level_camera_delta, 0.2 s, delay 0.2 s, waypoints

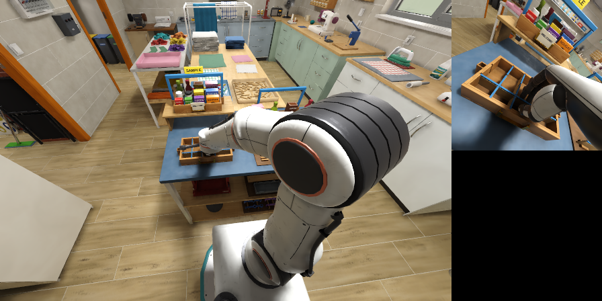R -95 633 534, -3 100 9, -10 -10 99, 15, tips 22 48 177, 33 84 178, 9 83 178, -14 58 91, -31 56 82. Base. Camera 686, 0 76 65, 100 0 0

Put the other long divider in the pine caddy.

R500478499500500500499t500501499i500500500m500500501r500499503l501499502 B500500500
